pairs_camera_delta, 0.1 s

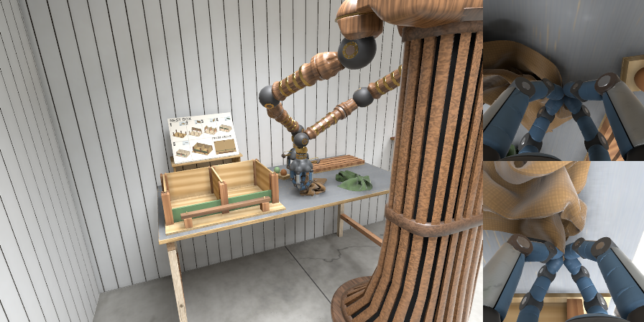R 347 154 1552, 6 95 30, -47 29 -83, 5, tips 0 -13 173, 11 1 173, 1 11 174, -10 -2 173. L 364 85 1719, 7 95 29, -94 -3 33, 7, tips 0 13 173, 9 -3 172, 0 -13 172, -11 2 172. Base. Camera 683, -7 -95 -30

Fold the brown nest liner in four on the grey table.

R: position x=+2 y=-20 z=-8 rotation rx=-0.1 ry=+0.1 rz=-0.2 grip=-5 thumb thumb_x=+0 thumb_y=+18 thumb_z=-12 index index_x=-30 index_y=-1 index_z=-23 middle middle_x=-1 middle_y=-31 middle_z=-25 ring ring_x=+29 ring_y=+2 ring_z=-24 | L: position x=+0 y=+0 z=+0 rotation rx=+0.0 ry=+0.0 rz=+0.1 grip=-7 thumb thumb_x=+0 thumb_y=-19 thumb_z=-13 index index_x=-27 index_y=+3 index_z=-21 middle middle_x=+0 middle_y=+29 middle_z=-22 ring ring_x=+28 ring_y=-2 ring_z=-22 | base forward=+0 left=+0 turn_left=+0.0
